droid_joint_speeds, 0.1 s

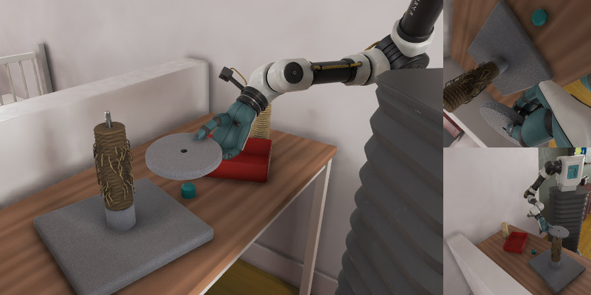R joints -22 37 119 59 -39 135, 415 -251 220, 71 70 4, 18 -12 -98, 12, tips 15 31 124, 21 59 126, 3 57 125, -13 54 122, -27 54 109. Torso joints 437. Base. Camera 455 419 536, -12 -89 -44, -99 12 1

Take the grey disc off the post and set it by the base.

[0.17, -0.28, -0.55, 0.08, -0.36, -0.43, 1.00, 0.000, 0.000, 0.000, 0.000, 0.000, 0.000, 0.000, 0.000, 0.000, 0.000, 0.000, 0.000, 0.000, 0.000, 0.000, 0.000, 0.000, 0.000, 0.00]
